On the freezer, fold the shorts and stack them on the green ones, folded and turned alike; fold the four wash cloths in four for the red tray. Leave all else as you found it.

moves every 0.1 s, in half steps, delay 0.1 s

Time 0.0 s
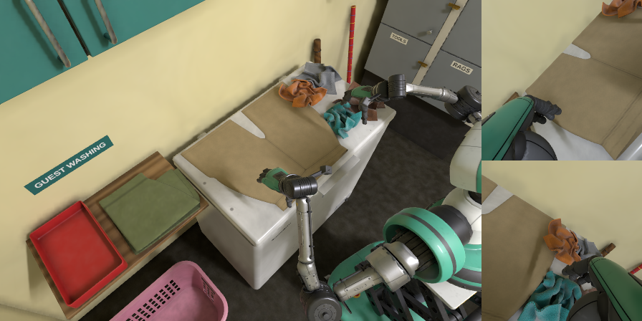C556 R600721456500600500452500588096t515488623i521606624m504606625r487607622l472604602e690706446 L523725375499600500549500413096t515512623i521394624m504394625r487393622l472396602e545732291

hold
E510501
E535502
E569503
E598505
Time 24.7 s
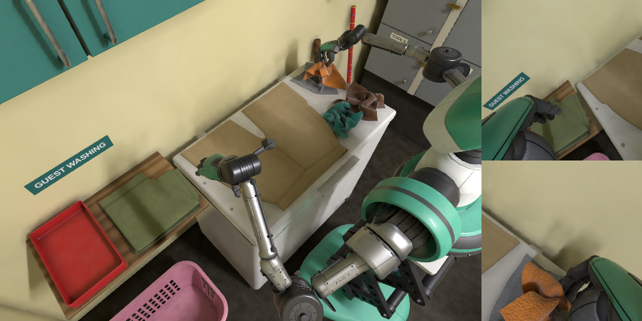C556 R589739544500600500433500574011t517536623i521563625m504563625r487560622l472558609e664680468 L481687363499600500568501426096t515512623i521394624m504394625r487393622l472396602e525691284

R500520508503502500500e485486502
hold
hold
hold
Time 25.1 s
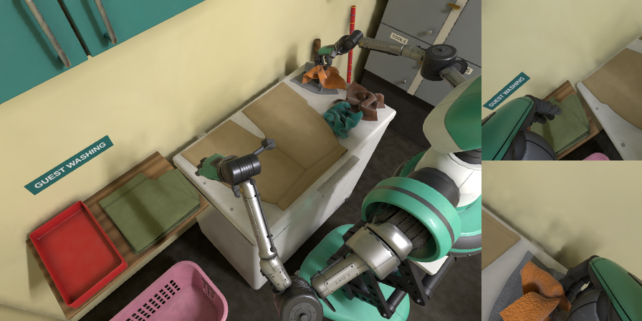C556 R588743546500600501433500574011t517536623i521563625m504563625r487560622l472558609e662678468 L481687363499600500568501426096t515512623i521394624m504394625r487393622l472396602e525691284

R500500500
hold
hold
Rt501515494i499490497m500497499r500502500l500505501
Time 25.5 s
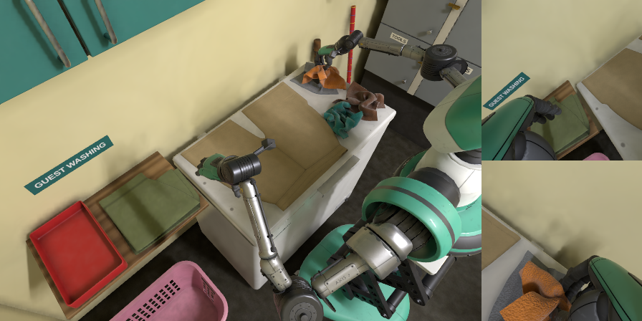C556 R588743546500600501433499574011t517536623i521563625m504563625r487560622l472558609e662678468 L481687363499600500568501426096t515512623i521394624m504394625r487393622l472396602e525691284

Rt499494500i499506500m500509501r500511501l498514502
Rt498477501i500519500m500517500r500523500l500524500
Rt498473501i500520500m500518500l500518499
Rt499477501i500517500m500514500r500514498l501513498
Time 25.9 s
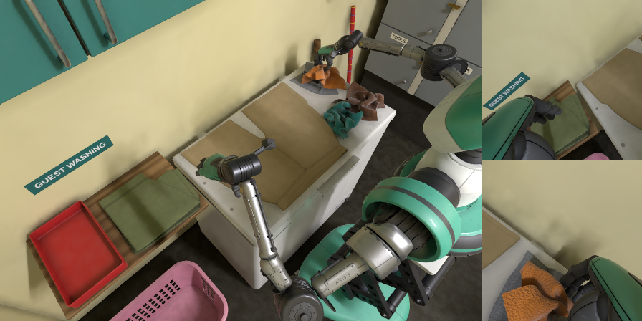C556 R588743546500600501433499574046t515518624i521579626m504578625r487580623l471580610e662678468 L481687363499600500568501426096t515512623i521394624m504394625r487393622l472396602e525691284

Rt500490500i500506500m500506500l501507499
Rt500498500
Rt500501500i500499500
hold
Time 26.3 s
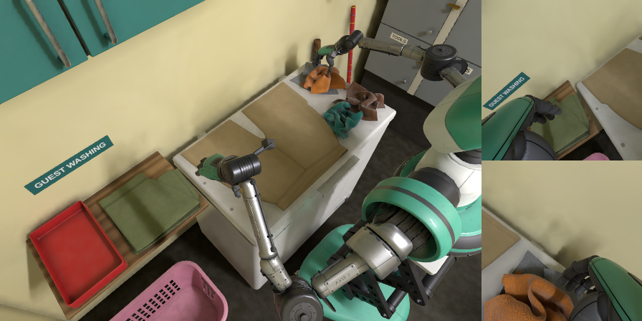C556 R588743546500600501433499574061t515509624i521585626m504584625r487585621l472587609e662678468 L481687363499600500568501426096t515512623i521394624m504394625r487393622l472396602e525691284

hold
R500468497
R498436496497500500500
R498428493
R497440486500498500500t500501500r500499500l500499500
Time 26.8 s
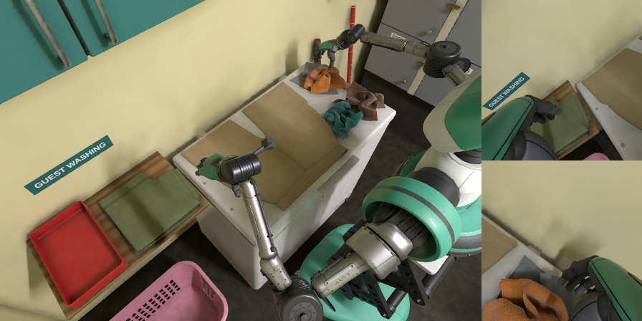C556 R588733545500600500433500574061t515509624i521585626m504584625r487585621l472587609e664674468 L481687363499600500568501426096t515512623i521394624m504394625r487393622l472396602e525691284

R496454483500498500500i500499500
R495464479500496500500t500502500i500498500m500499500r500498500l500499500
R497468473500494500500t500506500i500498500m500498500
R497470465499492499500t500502500l500499500
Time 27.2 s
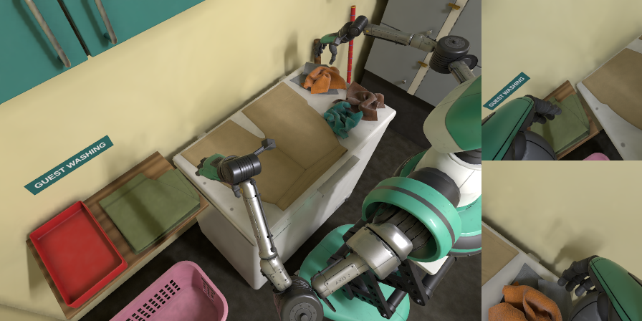C556 R587724540500600500431500572057t515511624i521583626m504583625r487584621l472586609e669670468 L481687363499600500568501426096t515512623i521394624m504394625r487393622l472396602e525691284

R498472455497492500500t500505500i500498500m500498500
R496472448499490501500t500499500r500499500l500499500
R497474441500488500500
R497476435500486500500t500499500i500499500m500499500r500498500l500499500
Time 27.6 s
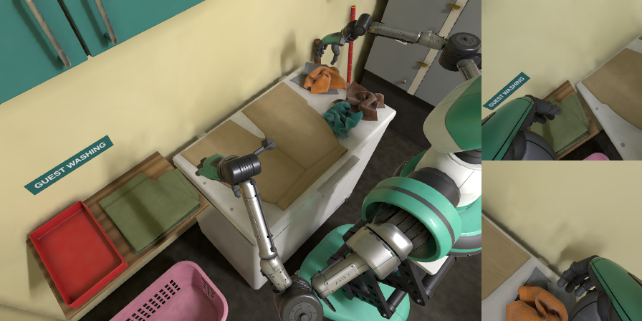C556 R586719529500600500426500567054t515513624i521582626m504582625r487583621l472584609e676668468 L481687363499600500568501426096t515512623i521394624m504394625r487393622l472396602e525691284

R498480428499484499500
R498484419497484500500r500498500l500498500
R497486414499482501500t500505500i500497500m500499500
R497488408500480500500t500501500i500498500
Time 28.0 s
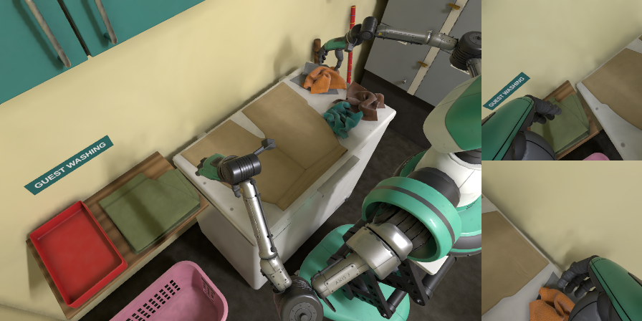C556 R586715512500600500418499558052t515514624i521580626m504581625r487581621l472582609e684667466 L481687363499600500568501426096t515512623i521394624m504394625r487393622l472396602e525691284

R497492402499480499500t501507500i500496500m500497500
R497496405497480500500t500499500i500500499m500499500
R499498439i500501500
R500500479499496499500
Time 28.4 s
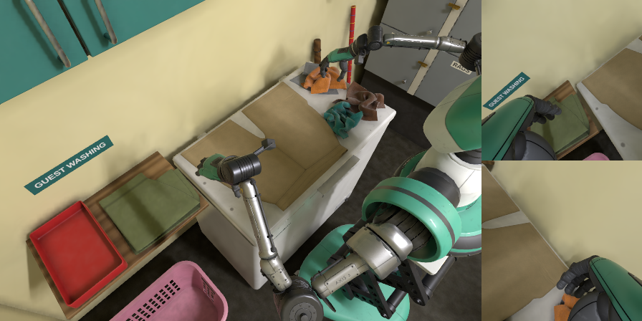C556 R585714494500600500412499547048t515516624i521579625m504579625r487580621l472582609e690667465 L481687363499600500568501426096t515512623i521394624m504394625r487393622l472396602e525691284

hold
R499500501
hold
hold
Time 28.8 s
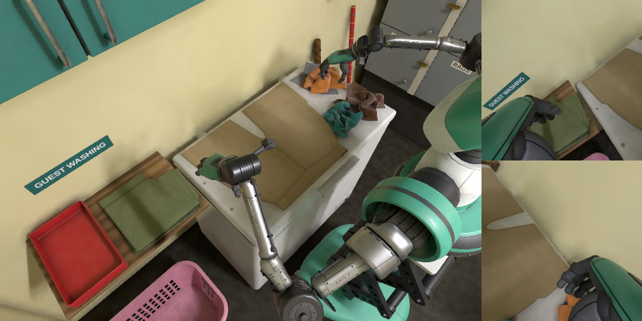C556 R585714494500600500412500547050t515515624i521580626m504579625r487581621l472582609e689667465 L481687363499600500568501426096t515512623i521394624m504394625r487393622l472396602e525691284

hold
R500498500
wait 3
B499501496
B498506485
B496512469
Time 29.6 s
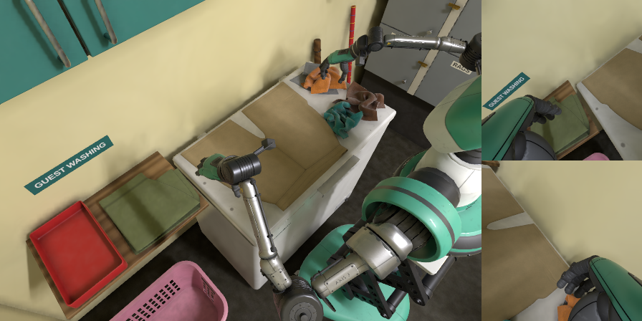C556 R586714494500600500412500548050t515515624i521580626m504579625r487581621l472582609e691667463 L481687364499600500567501426096t515512623i521394624m504394625r487393622l472396602e523691285

B494517454
B493522443
B492525435
B492527430
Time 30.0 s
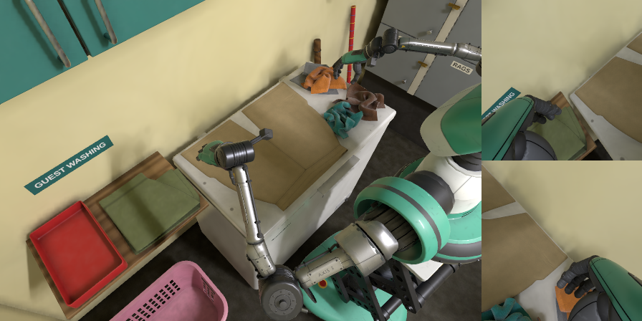C556 R603714492500600500420500560050t515515624i521580626m504579625r487581621l472582609e703667444 L480687379499600500555501417096t515512623i521394624m504394625r487393622l472396602e509691296

R498500499 B492526430
B492525434
B493522443
B495517455
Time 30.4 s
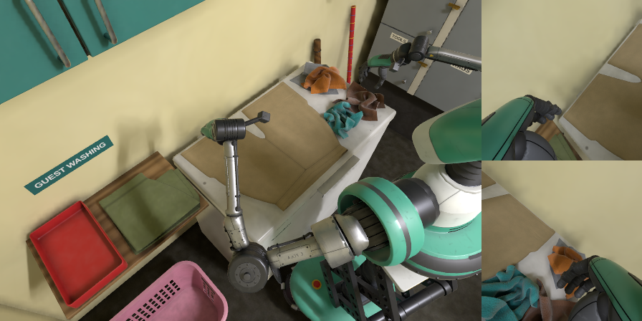C556 R625714484500600500434500575050t515515624i521580626m504579625r487580621l472582609e713667418 L482687398499600500537501407096t515512623i521394624m504394625r487393622l472396602e494691311

B496511469
B498505485
hold
hold
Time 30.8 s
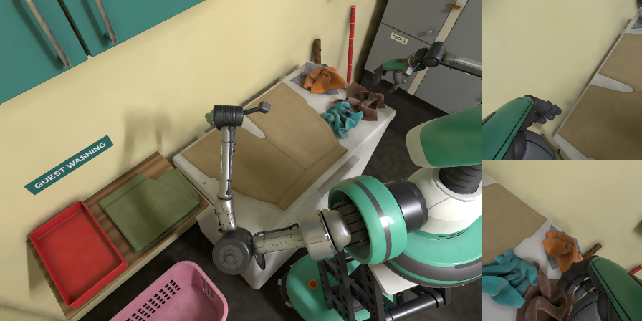C556 R633713480500600500440500580050t515515624i521580626m504579625r487580621l472582609e715667410 L483687406499600500530501405096t515512623i521394624m504394625r487393622l472396602e490691316

hold
hold
hold
R498502499 L498504499
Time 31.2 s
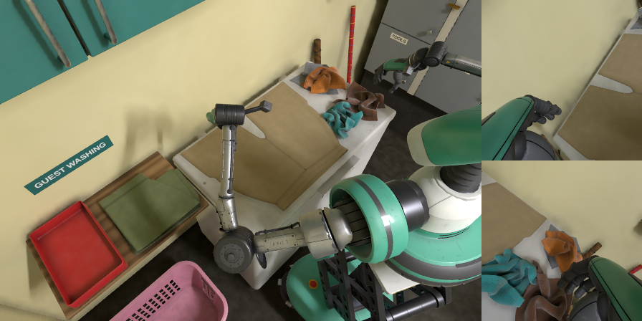C556 R633714481500600500439500580050t515515624i521580626m504579625r487580621l472582609e715667411 L484687406499600500530501405096t515512623i521394624m504394625r487393622l472396602e490691316

R500516500e499536502 L499516502e501520504
R502536501e501570504 L501532503e501540509
R502554501498500499500e501582504 L501548503498500499500e501556511
R499552504e500578506 L499550502e503560511
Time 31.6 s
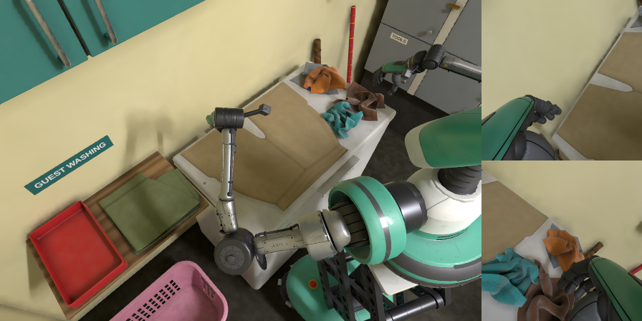C556 R633719481500600499439501580050t515515624i521580626m504579625r487580621l472582609e715678411 L483692406499600500530500405096t515512623i521394624m504394625r487393622l472396602e491698317

R499544502e501570504 L500544500e501556511
R501534498e501566504 L501536498e499550510
R501520496e501562504 L501522496e496542511
Re499542504 L501506496502500501500e497524510
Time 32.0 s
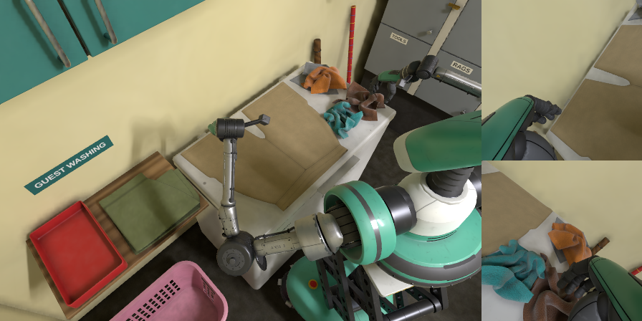C556 R633729481500600499439501579050t515515624i521580626m504579625r487580621l472582609e715693412 L483702406499600500530500405096t515512623i521394624m504394625r487393622l472396602e490710320

R500496500
R500494500502500501500
hold
hold
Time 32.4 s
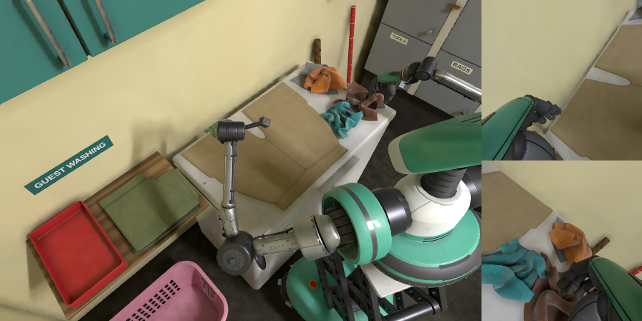C556 R633728481500600500439500580050t515515624i521580626m504579625r487580621l472582609e715695412 L484702406499600501531501405096t515512623i521394624m504394625r487393622l472396602e490711320

E503500
E521496
E550490
E578484
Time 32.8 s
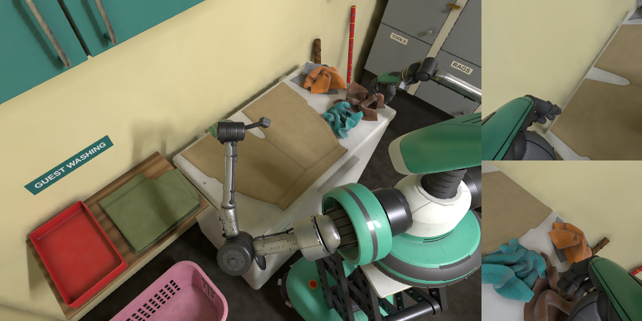C556 R633729481500600500439500580050t515515624i521580626m504579625r487580621l472582609e715695412 L484702406499600500531501405096t515512623i521394624m504394625r487393622l472396602e490711320

E589482
E577485
hold
hold
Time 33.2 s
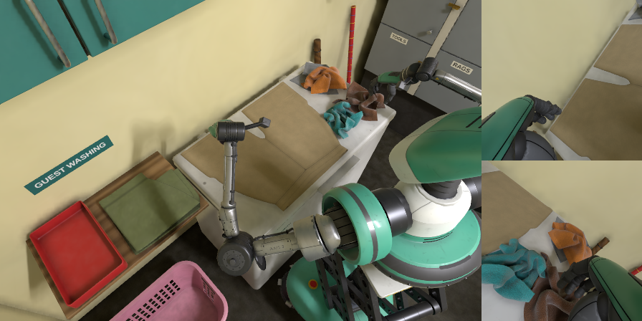C556 R633729481500600500439500580050t515515624i521580626m504579625r487580621l472582609e715695412 L484702406499600500531501405096t515512623i521394624m504394625r487393622l472396602e490711320

hold
hold
hold
hold
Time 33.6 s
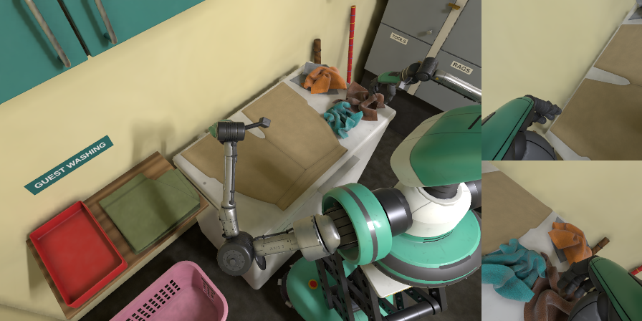C556 R633729481500600500439500580050t515515624i521580626m504579625r487580621l472582609e715695412 L484702406499600500531501405096t515512623i521394624m504394625r487393622l472396602e490711320

hold
R499500499
R493500496497500503500
R480502490493500507500
R464502481489500515500
R448500469484500521500
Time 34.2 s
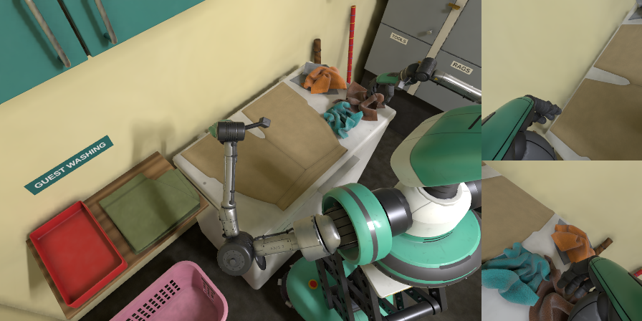C556 R629729478495600495439500579050t515515624i521580626m504579625r487580621l472582609e714696413 L484702406499600500531501405096t515512623i521394624m504394625r487393622l472396602e490711320

R431498457477500525500e486504512
R417494446469500531500e480504517
R405490435462502536500e480506517
R396482424455502540500e475510518
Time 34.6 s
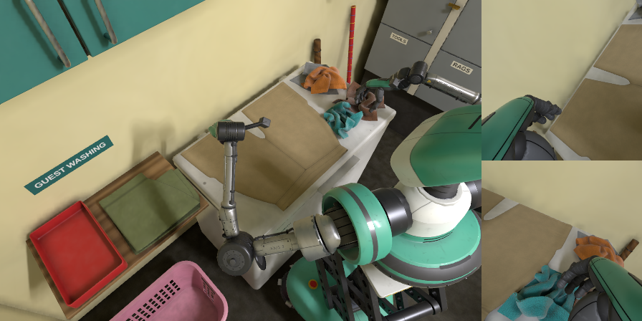C556 R610728466473593474439504579050t515515624i521580626m504579625r487580621l472582609e710697416 L484702406499600500531501405096t515512623i521394624m504394625r487393622l472396602e490711320

R390472413447502541500e470512521
R388460403435504541500e466512523
R390450395425504540500e463512523
R394438390417504538500e459512522
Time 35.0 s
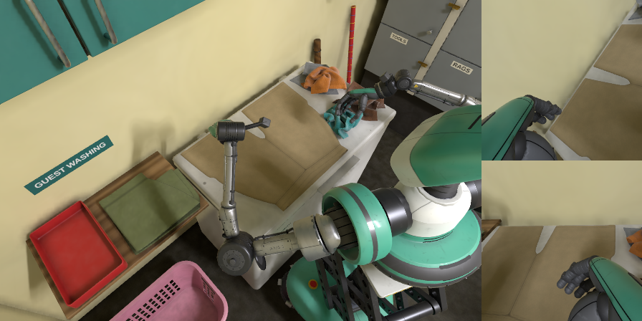C556 R585719445448560439438522575050t515515624i521580626m504579625r487580621l472582609e703699421 L484702406499600500531501405096t515512623i521394624m504394625r487393622l472396602e490711320

R398428389408504533500e453514522
R406420393398504526500e449514524
R415418401390502517500e447514522
R421416412384500508500e443512521
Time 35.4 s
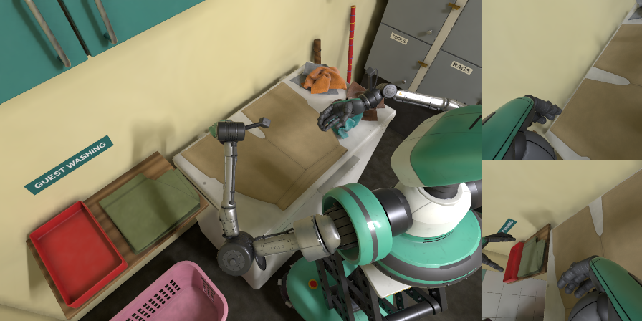C556 R565700421440495420432556547050t515515624i521580626m504579625r487580621l472582609e692702426 L484702406499600500531501405096t515512623i521394624m504394625r487393622l472396602e490711320

R426418424378500500500e440510518
R429428438374498491500e440510516
R430440455373498482500e437508513
R429454476374498475500e438506511
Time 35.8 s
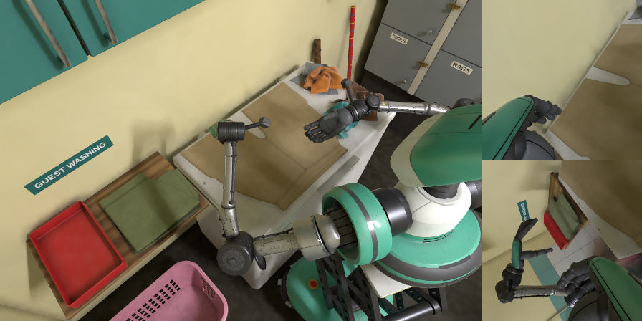C556 R548682409437437454437575483050t515515624i521580626m504579625r487580621l472582609e679704430 L483702406499600500531501405096t515512623i521394624m504394625r487393622l472396602e490711320

R429472495377502469500e441504509
R427492515381508465500e442500507
R428510529385512460500e445494504
R432532539389518456500e449492502
